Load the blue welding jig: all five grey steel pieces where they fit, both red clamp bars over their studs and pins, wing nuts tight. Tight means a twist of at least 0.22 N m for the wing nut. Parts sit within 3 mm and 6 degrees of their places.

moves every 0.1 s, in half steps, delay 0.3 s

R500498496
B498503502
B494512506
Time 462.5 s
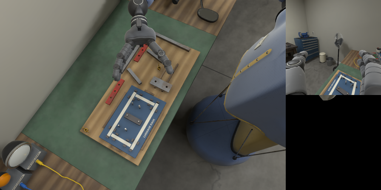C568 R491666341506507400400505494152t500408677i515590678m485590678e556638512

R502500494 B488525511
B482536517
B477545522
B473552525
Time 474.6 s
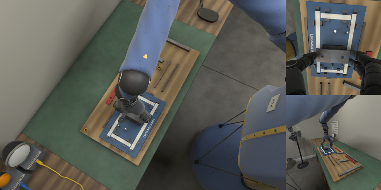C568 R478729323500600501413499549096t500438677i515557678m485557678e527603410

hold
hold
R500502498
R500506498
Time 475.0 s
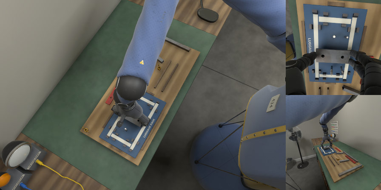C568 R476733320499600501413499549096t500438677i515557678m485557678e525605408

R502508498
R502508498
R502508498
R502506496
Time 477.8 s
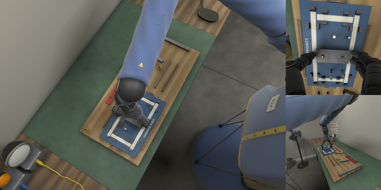C568 R476737320499600501413499549108t500434676i515565678m485565678e523608408

R511436561497566518500t500509500i500488500m500488500
R514464573493580522500t500505500i500488500m500488500
R514486583489588523500t500504500i500488500m500488500e554510585
R512496583487588525500t500505500i500488500m500488500e554514581
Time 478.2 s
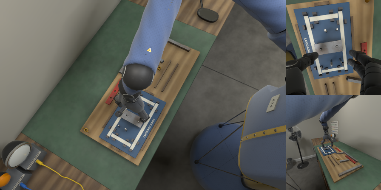C568 R477727326493600501426494567092t500442677i515557678m485557678e530603415

R514498581483588525500t500510500i500489500m500488500e556520581
R516502579479588527500t500512500i500495500m500495500e558528583
R514502581475584527500t500512500i500495500m500495500e560532581
R514508583473584527500t500502499i500496499m500496499e562540581
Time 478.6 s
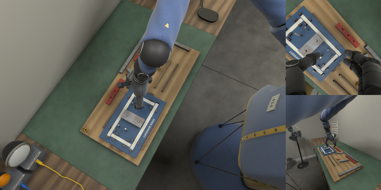C568 R479723345475597503487494599069t500449677i515541678m485541678e541603432

R514510577471578525500t500501500i500499500m500499500e560542575
R513514569471570525500t500504500i500498500m500498500e559544569
R509510553477554521500t500511499i500494499m500493499e547536554
R506508534483536513500t500503500i500499500m500499500e532532538
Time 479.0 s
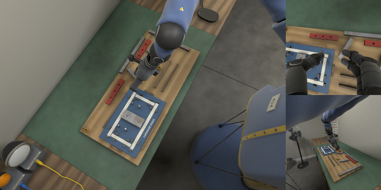C568 R481724363459591505546516587052t500460676i515535678m485535678e554609450

R503502516490520507500i500501500m500502500e521518523
Re511510513
hold
hold
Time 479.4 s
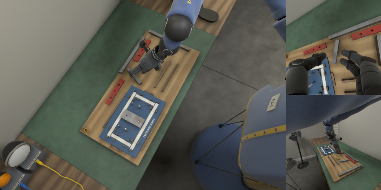C568 R483726373450586506570536562043t500466676i515532678m485532678e564617461

hold
hold
hold
R502496500
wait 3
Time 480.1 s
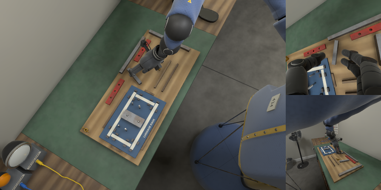C568 R483726374449586506570537561048t500464676i515534678m485535678e565617462

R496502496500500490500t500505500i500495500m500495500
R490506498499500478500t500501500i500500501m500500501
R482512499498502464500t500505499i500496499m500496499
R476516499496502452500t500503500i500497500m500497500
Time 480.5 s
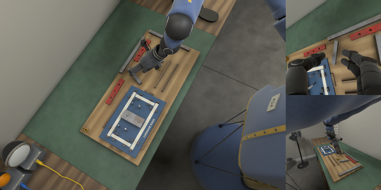C568 R483726374449586506570537561048t500464676i515534678m485535678e565617462

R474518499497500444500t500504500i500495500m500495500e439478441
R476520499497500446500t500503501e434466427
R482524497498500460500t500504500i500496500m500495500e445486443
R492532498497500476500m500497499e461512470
